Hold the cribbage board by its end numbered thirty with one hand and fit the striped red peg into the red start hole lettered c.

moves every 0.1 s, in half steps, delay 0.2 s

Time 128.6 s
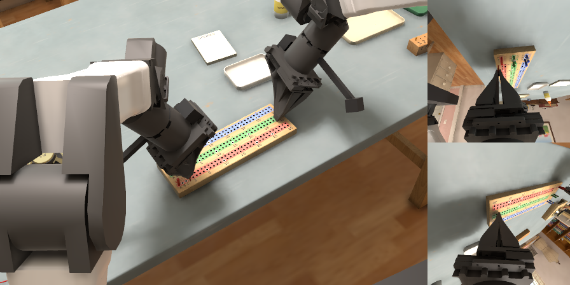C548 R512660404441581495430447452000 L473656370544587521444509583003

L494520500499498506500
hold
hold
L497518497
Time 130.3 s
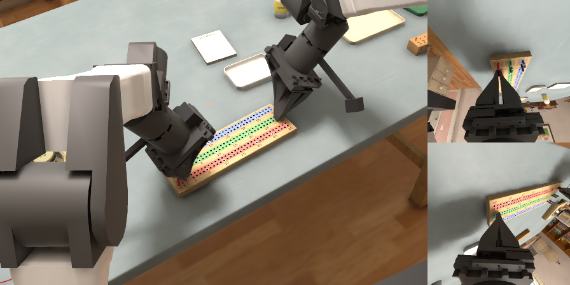C548 R512660404441581495430447452000 L471658371541589522443506582003

L495524521507498504500
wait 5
L494496515
L496474507505500503500
L503460497503502495500
L512452486503506488500
L516446483504506484500
L519448482502508484500
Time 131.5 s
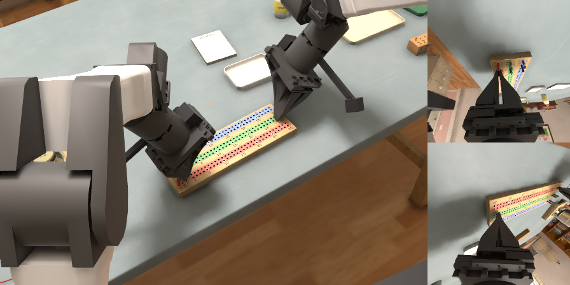C548 R512660404441581495430447452000 L471658371541589522443506582003

L514478487499506489500
L500514490496502499500
L493530494495500503500
L491534496495500505500
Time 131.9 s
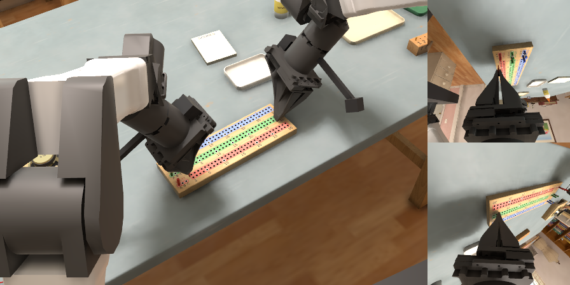C548 R512660404441581495430447452000 L472653370545586522445508583003

hold
hold
hold
hold
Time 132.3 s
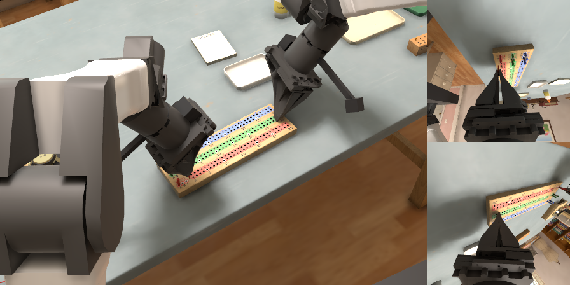C548 R512660404441581495430447452000 L472655370545587521444508583003

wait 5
L492524500
L491528504499500506500
L488530505
L488530505498500508500
L489526503
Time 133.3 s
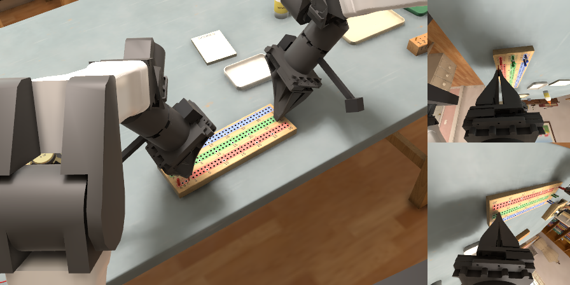C548 R512660404441581495430447452000 L472656370544587521444508583003

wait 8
L491520504499500506500
L487524501498500508500
L485530501498500510500
L484534498496498509500
L483536502498498510500
L482536508500498510500
L482534514502498509500
L483534520506498510500
L483532527508500510500
L484530533512500509500
hold
hold
hold
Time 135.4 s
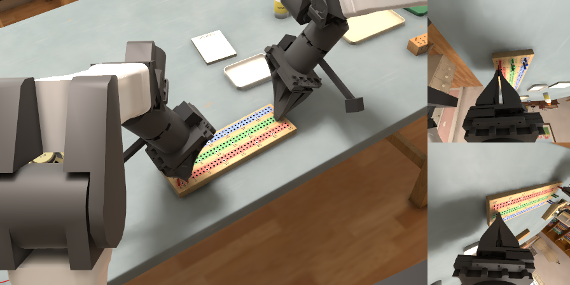C548 R512660404441581495430447452000 L471657370543588521444508582003

hold
hold
L488524524
L490522524509500506500
L488526524508500508500
L486530523508498510500
L484532525
L483532527
L482532531510498511500
L484532533512498509500
L485532535
L484532539514498510500
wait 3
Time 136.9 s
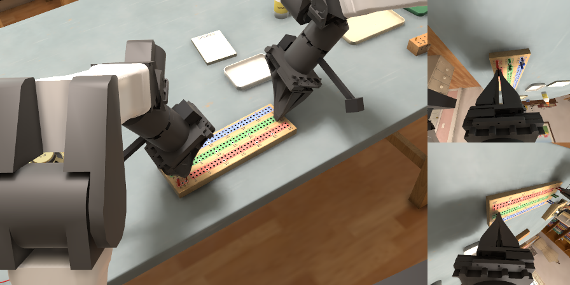C548 R512660404441581495430447451000 L471657372542588523443505582003

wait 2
L485500525510500509500
L488472514506500508500
L503462497504504499500
L517458482500506490500
L522456477499506485500
L523458481
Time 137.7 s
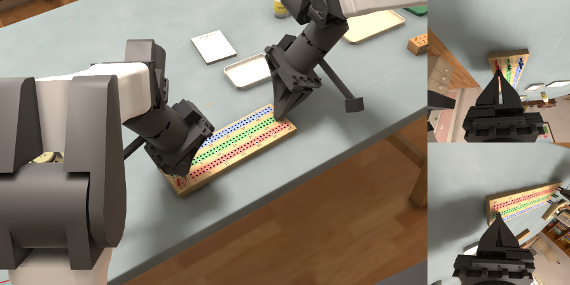C548 R512660404441581495431447452000 L471657372541588523443505582003

L512488486500504494500
L500518492498502501500
L493530494
L492532498497500505500
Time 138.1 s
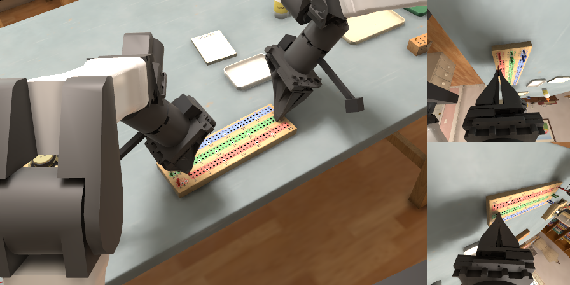C548 R512660404441581495431447452000 L473653370545586523445507583003

hold
hold
hold
hold
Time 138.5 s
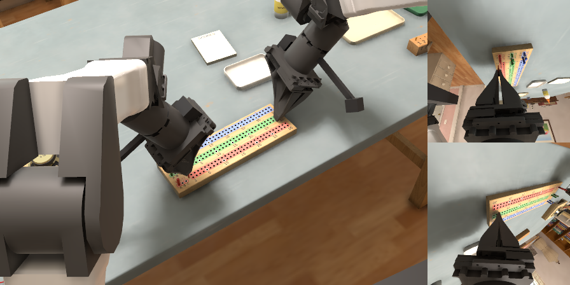C548 R512660404441581495431447452000 L472654370544587522444507583003

L496520499
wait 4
L494524500499500506500
L489528503
L489530503498500508500
L489530501498500508500
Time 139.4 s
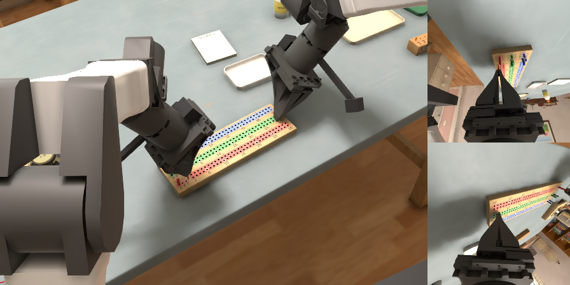C548 R512660404441581495431447452000 L472655370544587522444507583003

hold
hold
hold
hold
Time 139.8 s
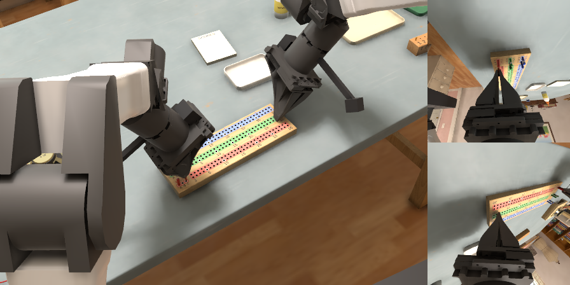C548 R512660404441581495431447452000 L471656371542588523444506582003

hold
L496518499
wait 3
L500518498498502500500
L505518497497502497500
L505522495
L504526493495502497500
L502532490494502499500
L501536488492502500500
L500534492494502500500
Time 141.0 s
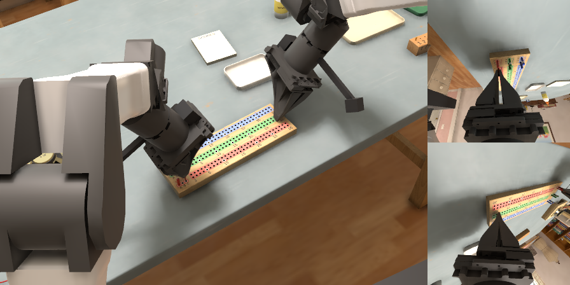C548 R512660404441581495431447451000 L471657371542588523443505582003

L499530496498502501500
L500526502500502500500
L500524510504502501500
L498522516506502501500
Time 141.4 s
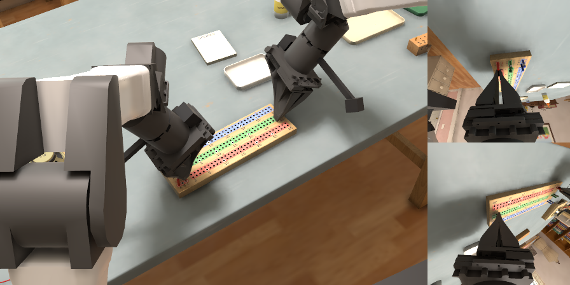C548 R512660404441581495431447451000 L471658371542588522444506582003

L497522520508502502500
L497522522
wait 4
L496526507502502500500
L498532493498502501500
L495540486493502502500
L495548480491502504500
L492556473486502505500
L490564465484502506500
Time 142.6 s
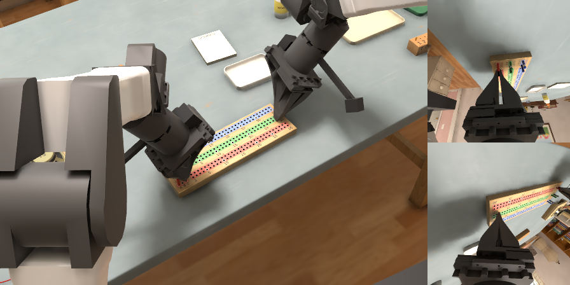C548 R512660404441581495431447451000 L471659371542588522443506582003

L490566465482502506500
L490560465
L494544474487500503500
L498530483491500502500
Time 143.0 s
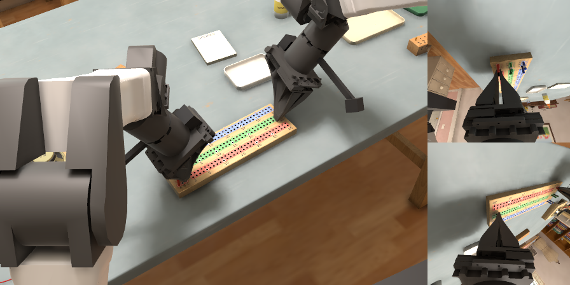C548 R512660404441581495431447451000 L471660371541588522444506582003

L498528485
L498528485493500502500
hold
hold
hold
L496530483491500502500
L494540476487498503500
L490552465482498506500
L486568449475498508500
L483582436469498509500
L482584432468498511500
L485580436471498509500
L491552461482500506500
L498524485493500502500
L499518489496500501500
hold
L497518489
hold
L497518489495500503510
L497518489495500503506
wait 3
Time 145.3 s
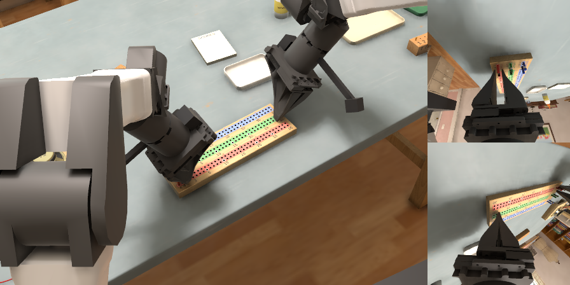C548 R512660404441581495431447451000 L471660371542588522444506582009

hold
R543594478 L498514491496500501500
R538588479497498472500 L506492500500500502500
R533578483498498477500 L517466508504500501500
R517548490498498485500 L517448513
R504522499500500492500 L517428515
R512524501503498486500 L502402509506500500500
R520524503509498480500 L486382497507502496500
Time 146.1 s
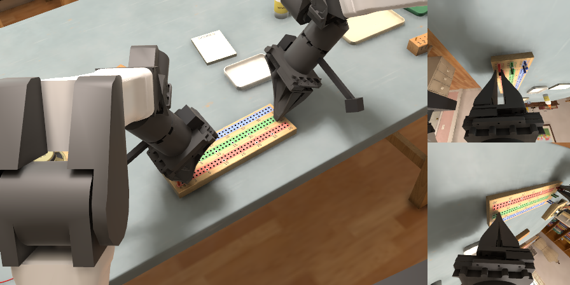C548 R512659404441581495431447451000 L472659371541588521444506583009

R516500512515498481500 L475370484
R512468519517500488500 L474368479
R514428520511500499500 L478384482
R517388521502500509500 L486406480
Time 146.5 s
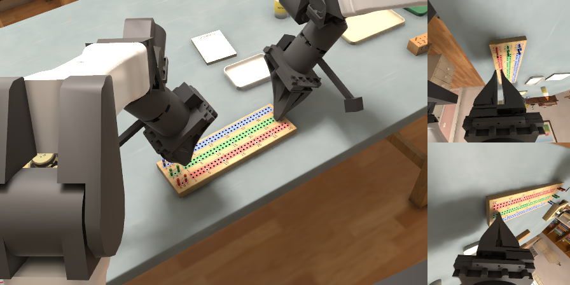C548 R512659404443582496430449451000 L471646371542588523444505583009

R523356524501500513500 L497436479
R530340530502500515500
R539352524
R542382513
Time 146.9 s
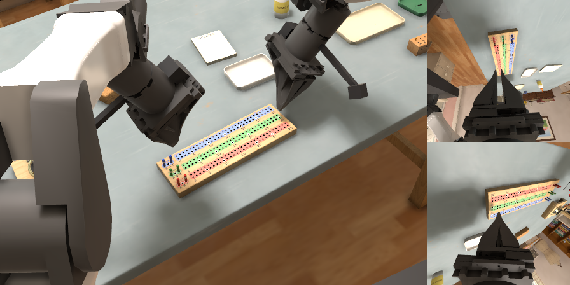C548 R514650407443582497429449451000 L468635370542587524444504583009

R534422496
hold
hold
hold
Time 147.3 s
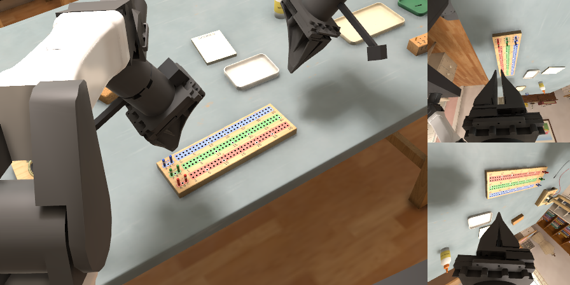C548 R519635412440580500431447451000 L468635368542588522444506583009

hold
hold
R500472500
hold
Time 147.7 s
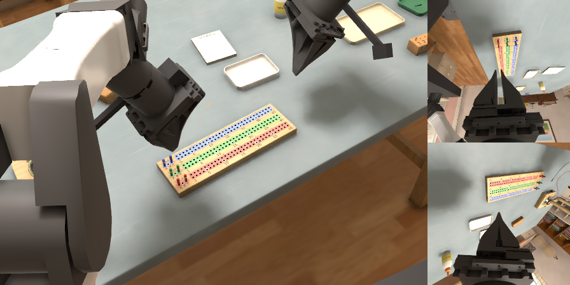C548 R520636410441581497430447452000 L468635368542588522444506583009

hold
hold
hold
hold
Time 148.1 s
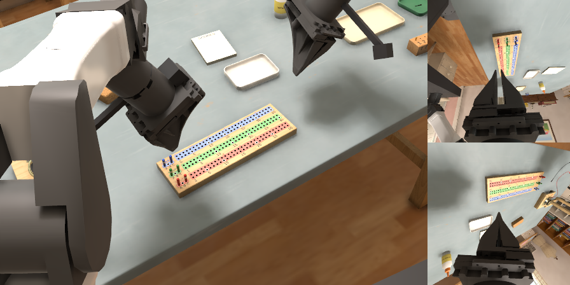C548 R520636410441581497430447452000 L468635368542588522444506583009

hold
hold
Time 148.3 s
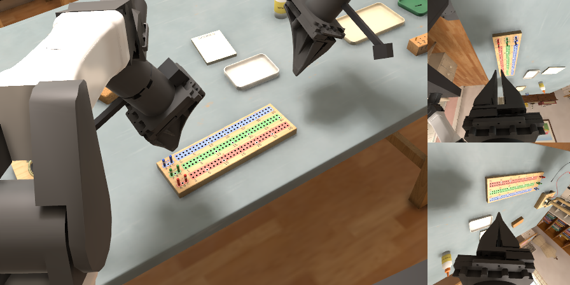C548 R520636410441581497430447452000 L468635368542588522444506583009

hold
hold
hold
hold
hold
hold
hold
hold
hold
hold
hold
hold
hold
hold
hold
hold
hold
hold
hold
hold
hold
hold
hold
hold
hold
hold
hold
hold
hold
hold
hold
hold
hold
hold
hold
hold
hold
hold
hold
hold
hold
R498474501
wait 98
done
